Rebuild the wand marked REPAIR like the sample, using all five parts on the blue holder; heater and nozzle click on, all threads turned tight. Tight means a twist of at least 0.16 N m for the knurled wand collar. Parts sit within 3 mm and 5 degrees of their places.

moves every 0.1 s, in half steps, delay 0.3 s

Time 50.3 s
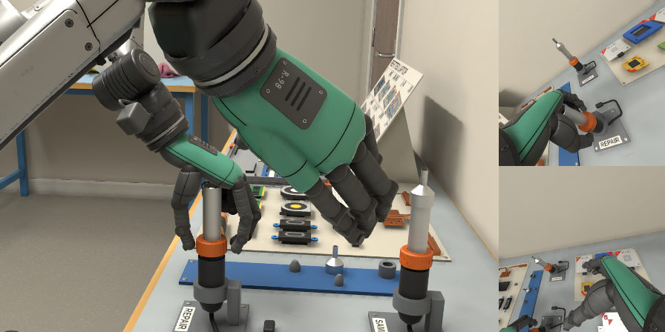C515 R511530369504566575589532467096t515488623i521606624m504606625r487607622l472604602e428543307 L489568427501600499404500473043t515482624i524424626m507424625r490460566l479461560e449482495

L497498497501386502500e520530423
L496498495501384502500
L496498495499390502500
L497498497498428501500
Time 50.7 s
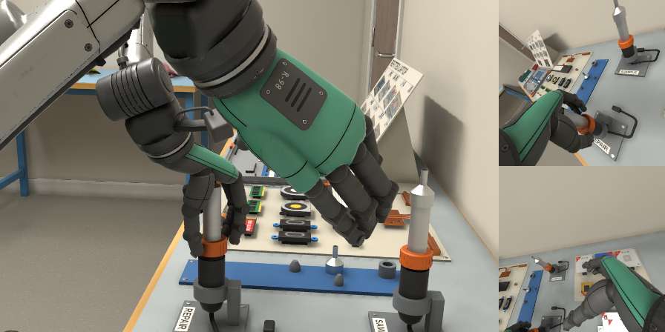C515 R511530369504566575589532467096t515488623i521606624m504606625r487607622l472604602e428543307 L489568426501600499464499407043t515482624i524424626m507424625r490460566l479461560e455488479

L498500501500470500500
hold
hold
L499498498500506500500t500498500i499504500m500502501
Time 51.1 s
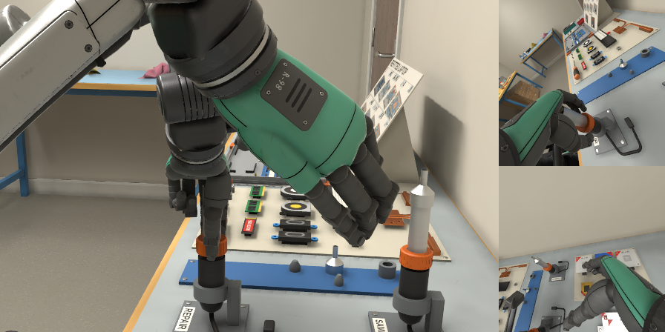C515 R511530369504566575589532467096t515488623i521606624m504606625r487607622l472604602e428543307 L489568426501600499507499400043t515482624i524424626m507424625r490460566l479461560e457493472

L500500500500510500500t500495500i499507500m500504501
L500500500500512500500t500495500i500507499m500505500
L498500501500516500500t500495500i500507500m500506500
L500498500500532500500t500496500i500502500m500506500
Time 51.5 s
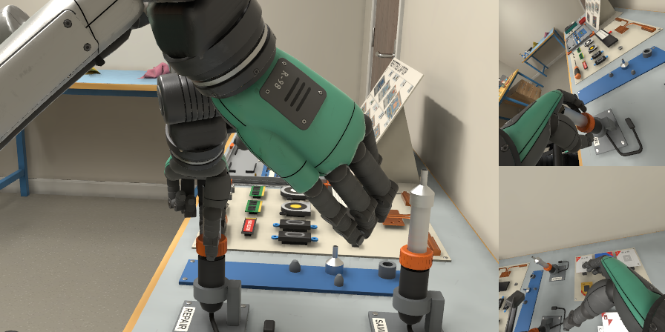C515 R511530369504566575589532467096t515488623i521606624m504606625r487607622l472604602e428543307 L489568426501600499504499400039t515481624i524427626m507426626r490460566l479461560e457493472

L500500500500552500500t499500500m500501500
L501500502500578500500t500494499i499504499m500502499r500500499l500500499
L501502502501598502500t500488497i499507498m500505497r500500497l501500497
L499502504501608502500t500487497e484474570
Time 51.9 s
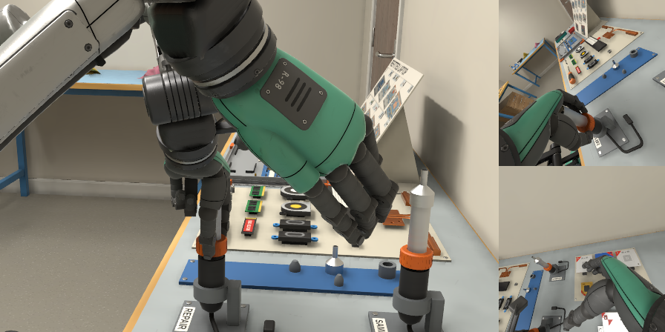C515 R511530369504566575589532467096t515488623i521606624m504606625r487607622l472604602e428543307 L489568426501600499481499402033t515478625i524430626m506430626r490460566l479461560e457491475

L499502504500610500500t500486497i500507498m500505498r500500497l501499497
L499502504500612500500t500484496r500500497l501499497e481492594
L499502504501612502500i499507498m500505498
L499502504499610502500t500484496r500500497l500500498e474514606
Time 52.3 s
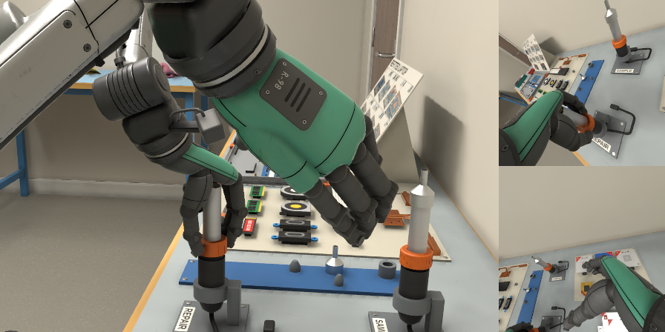C515 R511530369504566575589532467096t515488623i521606624m504606625r487607622l472604602e428543307 L489568426500600499419500441031t516478624i524432625m506431625r490460563l479461557e454487488

L500504506499608502500i498508498r500500497l500500498
L500504506498604501500e472532594
L499504504498600501500
L499504504499592502500t498486497i499510498m499507499r500499498l500499499
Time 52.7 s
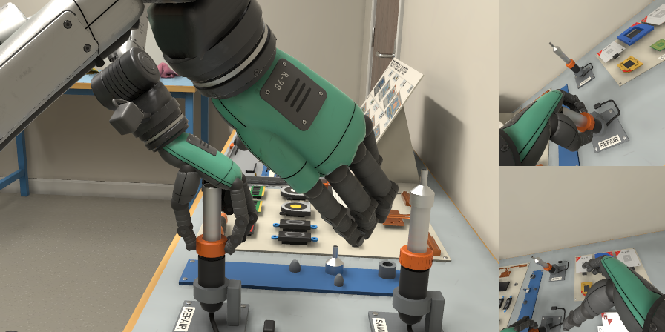C515 R511530369504566575589532467096t515488623i521606624m504606625r487607622l472604602e429543307 L489568426500600500404500527031t517476624i524430625m507430625r490460559l479460553e449489509

L499504504499582502500
L501502504498578501500
L501502502499580502500m500508498r499499499l500499499e518586530
L501502502499582502500e528612517
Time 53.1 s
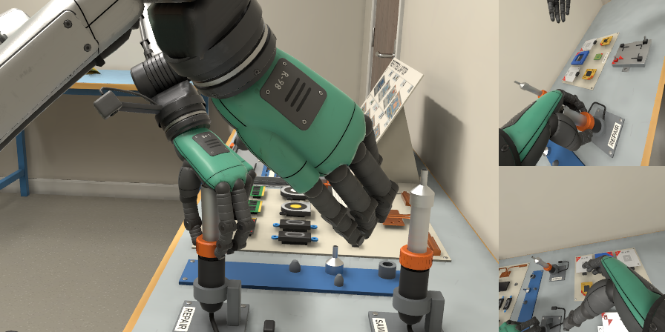C515 R511530369504566575589532467096t515488623i521606624m504606625r487607622l472604602e428543307 L489568427501600501434500576031t516475624i524429625m506430625r490459557l479459552e445497522

L501502502499588502500
L501502502499598502500r500498499
L500502500501608504500
L500502500501612504500
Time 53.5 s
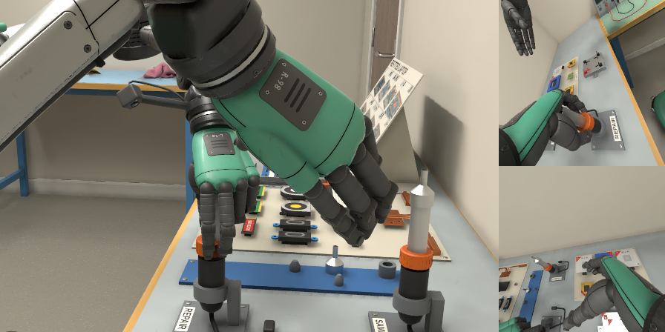C515 R511530369504566575589532467096t515488623i521606624m504606625r487607622l472604602e429543307 L489568427502600500489500599031t515476624i524430626m506430625r490458556l478458551e450515525

L500500500499612502500e546522413
L500500500499612502500
L499500498501614502500e535494395
L499500498502614501500
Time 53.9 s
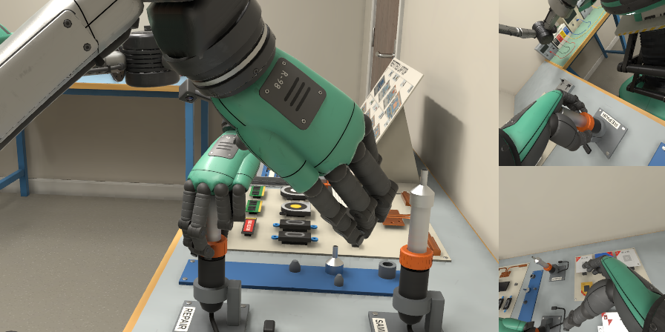C515 R511530369504566575589532467096t515488623i521606624m504606625r487607622l472604602e429543307 L489568427501600499563500578031t515476624i524430625m506430625r490457556l478458551e459523511

L499498498502612499500e520488400
L499498498502612499500e508468410
L498498499502600499500e500446425
L498498499502558501500
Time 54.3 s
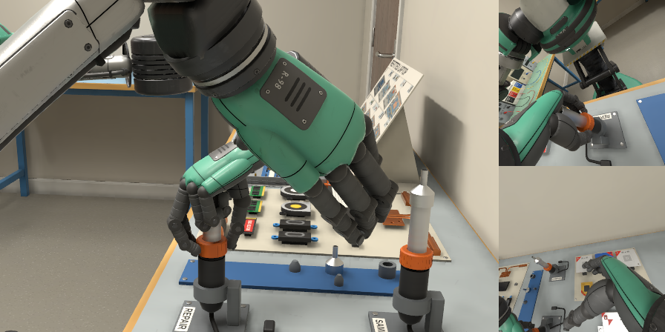C515 R511530369504566575589532467096t515488623i521606624m504606625r487607622l472604602e428543307 L489569427501600498600499498031t515476624i524431625m506430625r490457556l478458551e465522491

L499498498502520501500
hold
hold
L498498499500496500500t500490498i499506499m500504499
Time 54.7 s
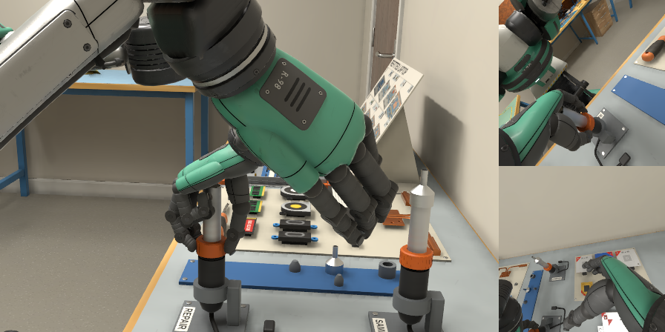C515 R511530369504566575589532467096t515488623i521606624m504606625r487607622l472604602e428543307 L489569426500600499593499462031t515476624i524431625m506431625r490457556l478458551e465516481

L499498498500490500500t500498500i500501500m500501500
L500498500500478500500t500501500i500499500m500499500
L498500501500460500500t500501500i500499500m500499500e499498523
L498500501500426500500t500502500i500498500m500498500
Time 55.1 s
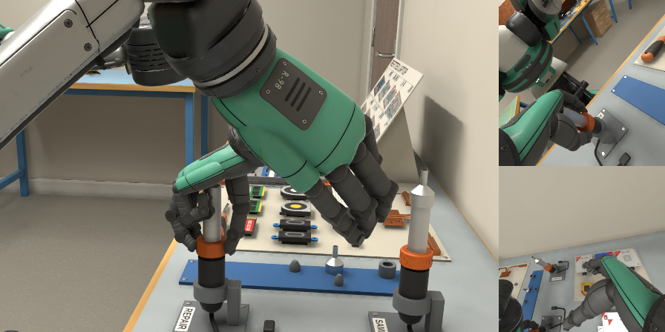C515 R511530369504566575589532467096t515488623i521606624m504606625r487607622l472604602e428543307 L489568426500600499594500465032t515477624i524430626m506430626r490457556l478458551e465516481

L501500502500396500500t501502500i500497500m500497500e492500578
L501500504500382500500t501504500i500495500m500495500r500501502l500501501
L500500506500380500500r500504503l501503503e474490606
L499500504498378501500t500502500r500501505l501502505
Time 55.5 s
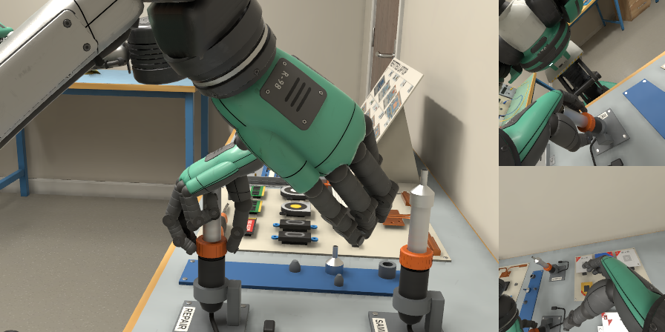C515 R511530369504566575589532467096t515488623i521606624m504606625r487607622l472604602e428543307 L489569426501600500599499513037t515480625i524428626m506428626r490457556l478458551e464516491

L499500502498378501500r500501503e454480604
L499500502500378500500i499500500r500499505l500500502e448464589
L501500504500380500500l500500502
L501500502498392499500e449436545
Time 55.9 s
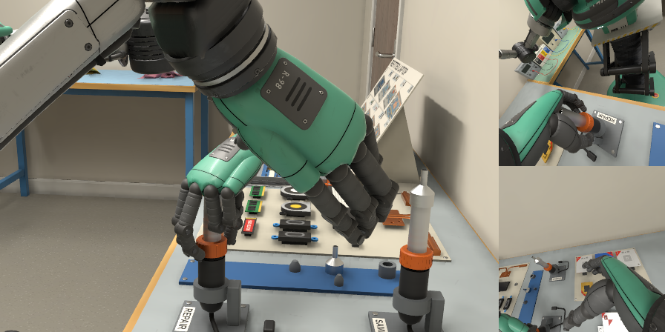C515 R511530369504566575589532467096t515488623i521606624m504606625r487607622l472604602e428543307 L489569427501600500553499585043t515483625i524424626m506424626r490459560l479461555e457513512

L499502502498406499500r500500502l500500502
L499500504500416500500e459406489
L499500504500424500500l500500502
L499502504500432500500r500501501
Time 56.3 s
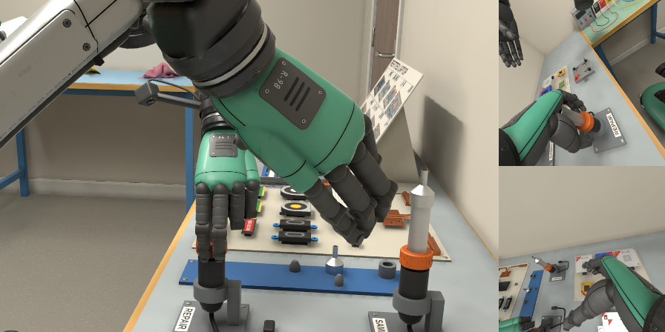C515 R511530369504566575589532467096t515488623i521606624m504606625r487607622l472604602e429543307 L489569427500600500471500596043t515483625i523424626m506424626r490459564l478461558e447500522

L499502502500436500500e475428447
L499502502500434500500r500501501e492468467
L498502501500426500500l501500500e515506487
L501502502499418498500e528520483
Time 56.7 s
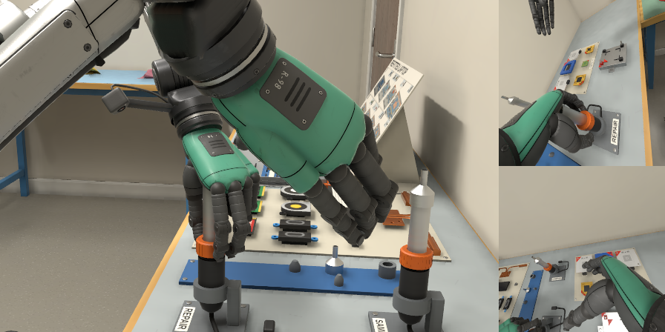C515 R511530369504566575589532467096t515488623i521606624m504606625r487607622l472604602e428543307 L489568427500600500434500575043t515483625i523424626m506424626r490460566l478461559e440481512

L502500501499408498500
L500500500501394498500e524484415
L499498496501384498500
L498496494501380498500e539516402
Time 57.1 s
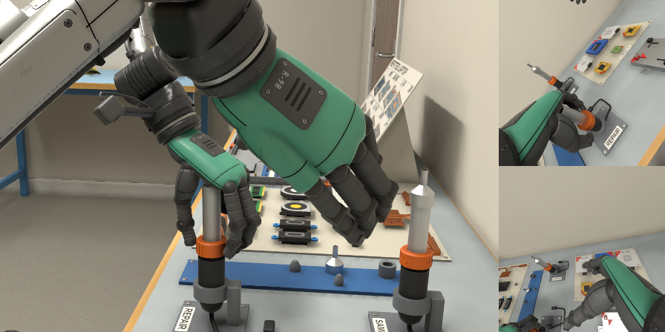C515 R511530370504566575589532467096t515488623i521606624m504606625r487607622l472604602e428543307 L489569427500600500403500526043t515483625i523424626m506424626r490460566l479461559e444482507

L498498494500380500500e548544418
L497498497501380502500
L497498497501378502500
L494498495501378502500e516528424
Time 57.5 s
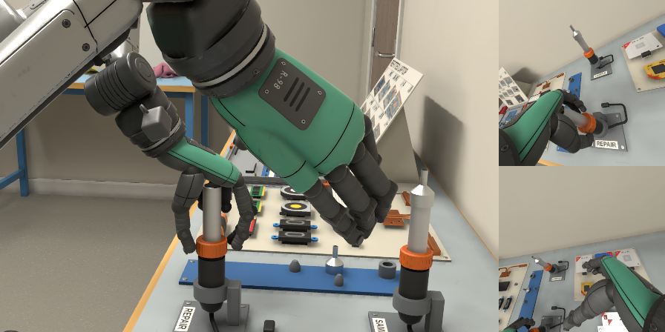C515 R511530369504566575589532467096t515488623i521606624m504606625r487607622l472604602e428543307 L489568426501600499416500445043t515483625i523424626m506424626r490460566l479461559e451484488

L494498495501406502500
L497498497502454501500
L498500501501488502500
hold
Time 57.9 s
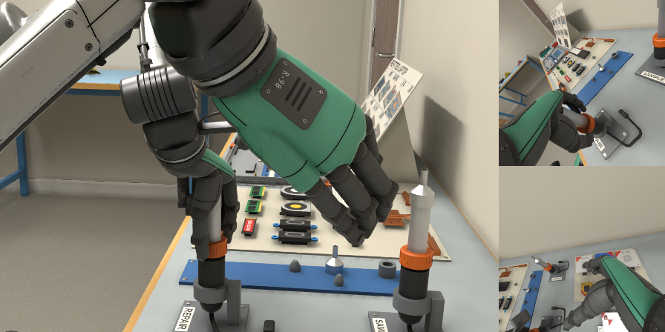C515 R511530369504566575589532467096t515488623i521606624m504606625r487607622l472604602e429543307 L489568426501600499482499402044t515483625i523424626m506424626r490460566l479461559e455489474

hold
L500498500500504500500t500494500i500506500m500506500
L500498500500508500500
L500498500500512500500i500506500m500506500e494490502
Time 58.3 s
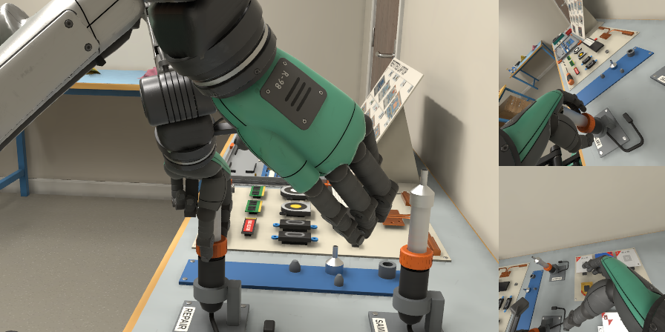C515 R511530370504566575589532467096t515488623i521606624m504606625r487607622l472604602e428543307 L488568426500600499488499401044t515483625i523424626m506424626r490460566l479461559e456490473

L498500501500516500500t499500500i500507500m500506500
L498500501500532500500i500502500m500506500
L501500502500552500500t500492499i500505499m500503499r500500499
L502502501500580500500t501483496i499507497m500504497r500500497l500500498
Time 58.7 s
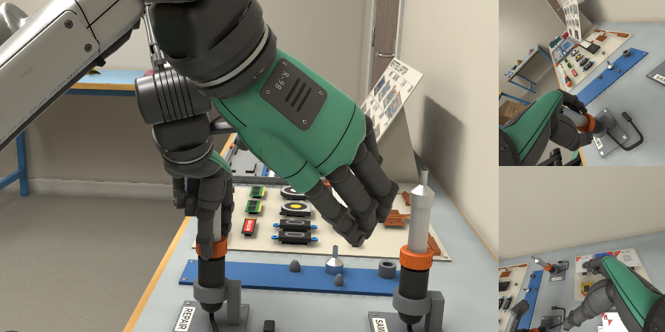C515 R511530369504566575589532467096t515488623i521606624m504606625r487607622l472604602e428543307 L489568426500600499479499402034t515479625i524430626m506430626r490460566l479461559e455489474

L500502500498602501500t502477494i499510497m500507496e494490575
L501502502498612501500r500500497l501500497
L501502504500616500500i499511498m500509498r500500497
L501502504500616500500r500500497l501499498
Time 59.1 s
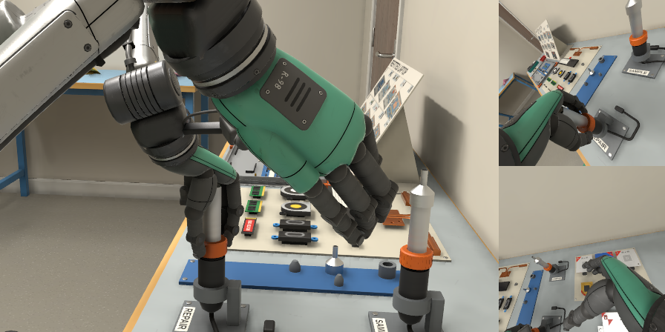C515 R511530369504566575589532467096t515488623i521606624m504606625r487607622l472604602e428543307 L489568426500600499432499427031t515477624i524431625m506432625r490460564l479461558e454486483

L499502502498616501500m500508498r500500497l500500498e474520615
L499504502498614501500
L499504502499612502500t500480495i498512497m500508497r500500497l500500498e472536594
L499504502499600502500
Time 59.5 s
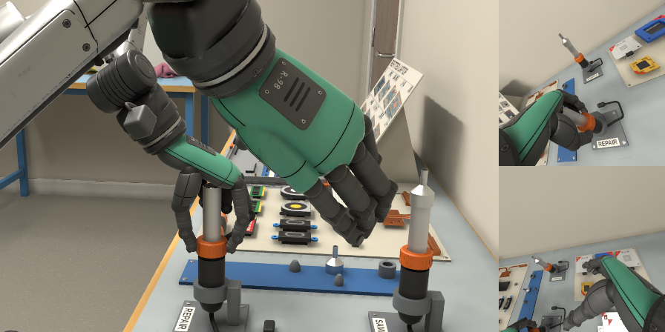C515 R511530369504566575589532467096t515488623i521606624m504606625r487607622l472604602e428543307 L489568427500600500400500502030t516477624i524431626m506432625r490460561l479460555e450488505

L497504503498586501500
L497504503498578501500t500481495m500509497r499499498l500499498
L499504502499578502500e507558529
Re500500500 L498504501499578502500e520588523
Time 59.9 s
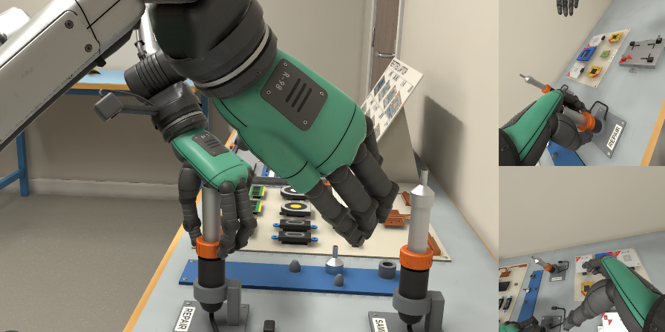C515 R511530369504566575589532467096t515488623i521606624m504606625r487607622l472604602e428543307 L489568427501600500427501568030t516476624i524430626m506431625r491460558l479460553e446496521

L498502501501578502500m500510496r500498499l500499499e527608513
L498502501501590504500e536614489
L498502501501604504500
L498502501499614504500
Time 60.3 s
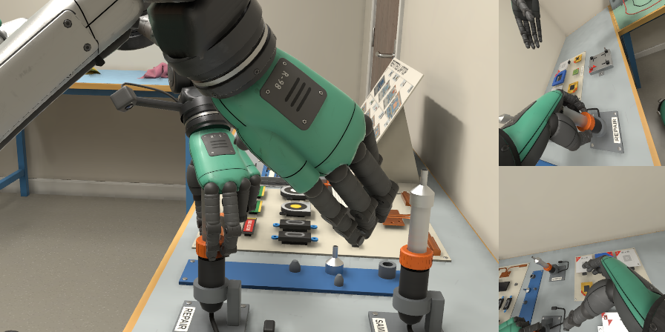C515 R511530369504566575589532467096t515488623i521606624m504606625r487607622l472604602e428543307 L490568427502600500475500597030t515476624i524430626m506431625r490459556l478459551e449512526

L496502501499618504500e550528416
L496500499501618504500
L496500499501618502500e541498395
L498500499501620502500e532488392
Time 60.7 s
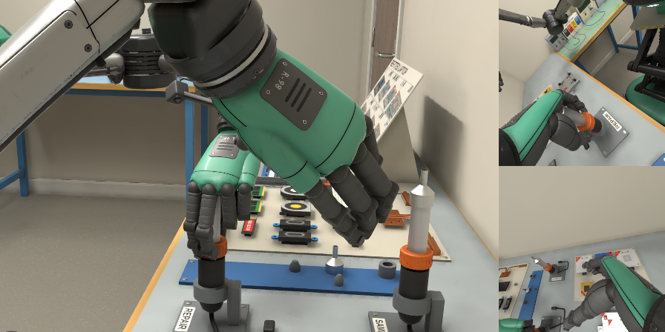C515 R511530369504566575589532467096t515488623i521606624m504606625r487607622l472604602e429543307 L489569427501600500551500586030t515476624i524430626m506431625r490458556l478459551e458525514

L498498501500620500500
L498498501500618500500e513470404
L498498501500614500500t498480495m501508498r500499500e501442416
L499498504502580499500e498450444
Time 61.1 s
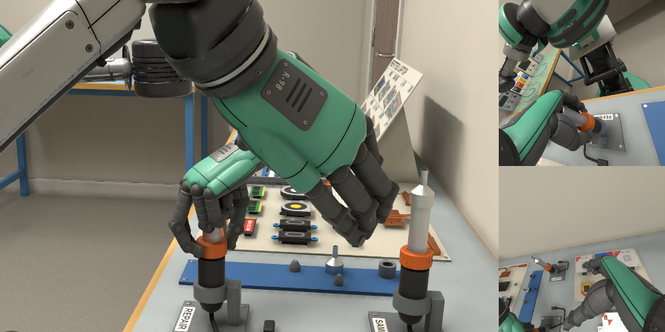C515 R511530369504566575589532467096t515488623i521606624m504606625r487607622l472604602e429543307 L489569426500600499598500518030t518477624i523431626m505433625r490458556l478459551e465524493

L500498506502536499500t491480494m501505498
hold
Lt490480494i500514496m501503499
Lt494484496i500512497m501503499
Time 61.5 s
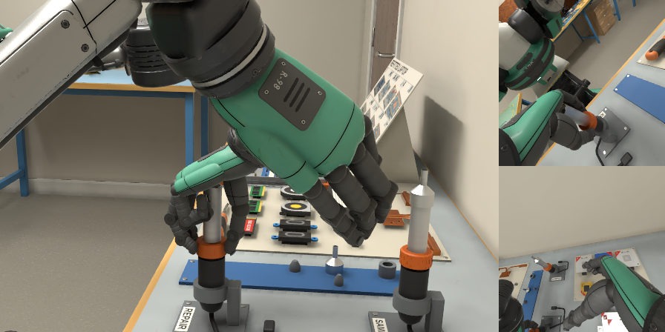C515 R510530369504566575589532467096t515488623i521606624m504606625r487607622l472604602e428543307 L488569425500600499593499463029t522477625i523430626m505436625r490457556l478459551e465516481

L502498508t497493499i500505499m500501500
L501496504t502500500i499499500m500501499
Lt502501500i499498500m500501499
Lt502501500i499497500m500500499
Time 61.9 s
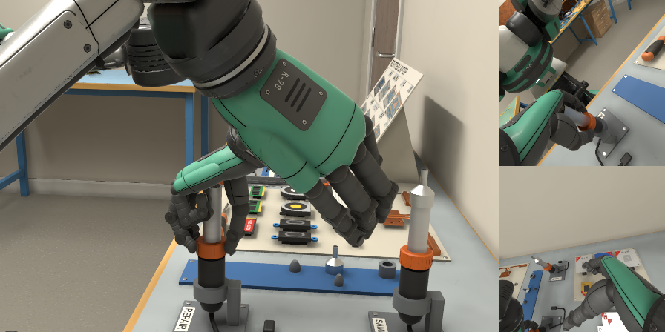C515 R511530369504566575589532467096t515488623i521606624m504606625r487607622l472604602e428543307 L488569426500600499593500462030t520477625i523430626m505433625r490457556l478459551e465516481

Lt501502500i500497500m500499500
Lt500504500i500495500m500496500
Lt497504500m501493500r500500503l501502503
L500500500t495502500i501498500m501492500r500501504l501502505
L500498500t495500500i501501500m501496500r500502507l500501504
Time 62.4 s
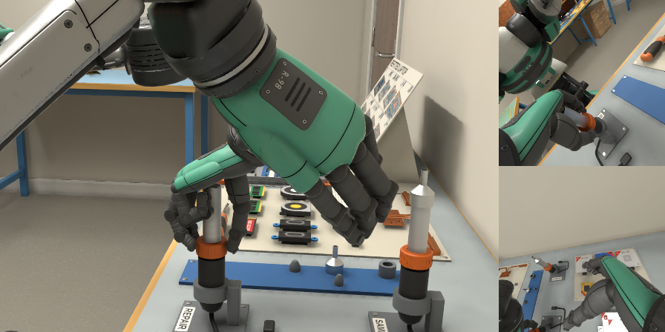C515 R511530369504566575589532467096t515488623i521606624m504606625r487607622l472604602e429543307 L489568426500600499592500462036t522480625i522427626m505431625r490457556l478459551e465516481

L500476500500484500500t497502499i501498499m500496500l500501502
L500448500500462500500m500498500r500500503l500500502e495476518
L500418500500440500500t499502500r500500502e491464532
L500396500499424498500i500499500r500500502l500500502e488456543
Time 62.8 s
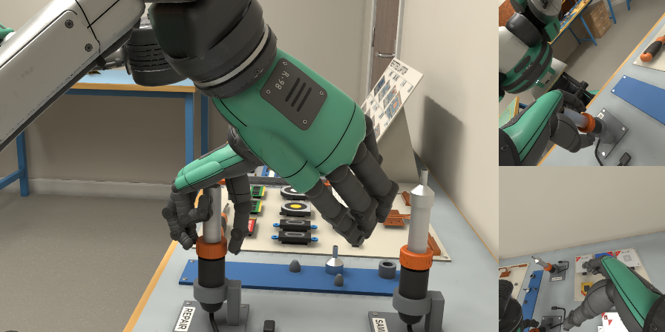C515 R511530369504566575589532467096t515488623i521606624m504606625r487607622l472604602e428543307 L489567426500600499594500466044t516482625i523424626m506423625r490459563l478461555e465515481

L501390502499418498500e484454551
L503394503500416500500l500500502e479454555
L509414510499416498500r500501501e476460560
L518442518499416496500l501500502e474468566
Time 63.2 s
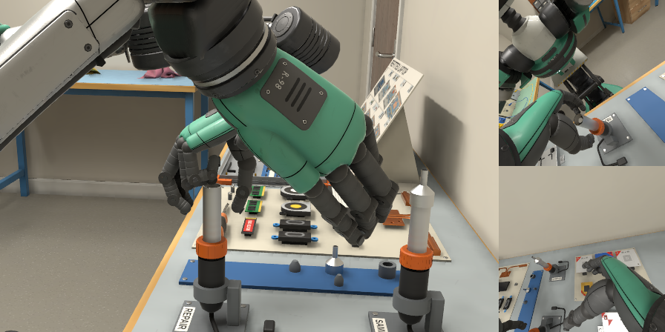C515 R511530369504566575589532467096t515488623i521606624m504606625r487607622l472604602e428543307 L489547426502600500599499515048t516485625i524422625m506422625r490459565l478461558e463507490

L529478527500416492500e468480579
L541510538499418490500e465492584
L549540546498418488500e463502584
L556562552500420485500e463510578
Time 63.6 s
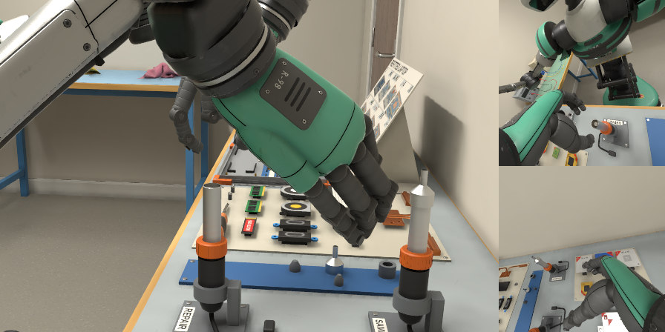C515 R511530369504566575589532467096t515488623i521606624m504606625r487607622l472604602e428543307 L492534429503600500577497564048t516485625i524422625m506422625r490460566l479461559e457500503

L559576555502420485500e466514567
L561580555502420485500e465508557
L563580554500420485500e469502543
L563580554500420485500e477494526
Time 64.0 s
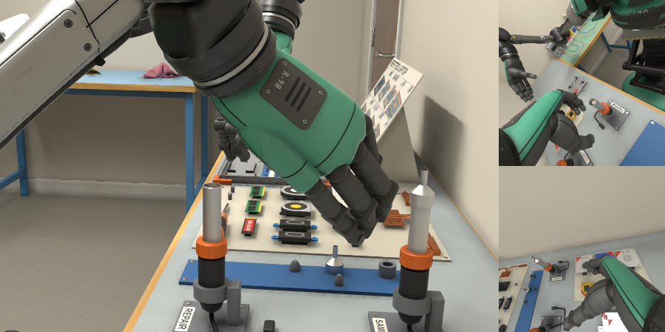C515 R511530369504566575589532467096t515488623i521606624m504606625r487607622l472604602e429543307 L503543439511599505528493596048t516485625i524422625m506422625r490460566l479461560e449501519

L561582557502420485500e483488513
L563578556502422485500e496494501
L563578554502422485500e508516500
L562580552502422487500e522538495
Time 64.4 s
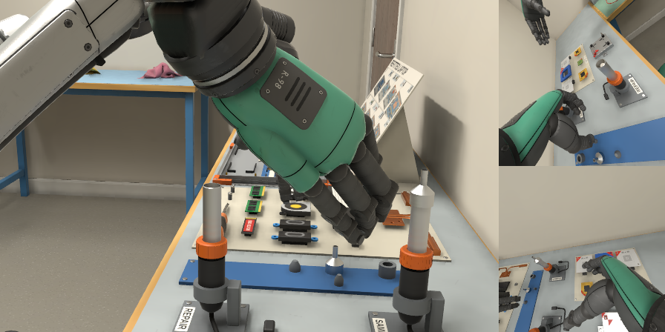C515 R511530369504566575589532467096t515488623i521606624m504606625r487607622l472604602e428543307 L516560450515598512469493595048t516485625i524422625m506422625r490460566l479461560e444500525

L556570546500430487500e526536488
Re500502500 L545554537501444489500e524538489
L527534521502466493500e518530490
Le507512496
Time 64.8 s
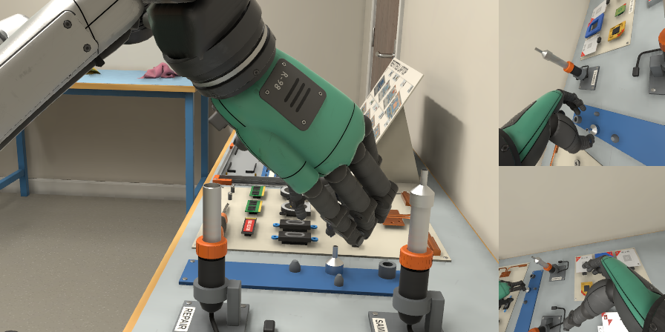C515 R511530369504566575589532467096t515488623i521606624m504606625r487607622l472604602e428543307 L530577463513597521419498558048t516485625i524422625m506422625r490460566l479461560e447505525

hold
hold
hold
hold
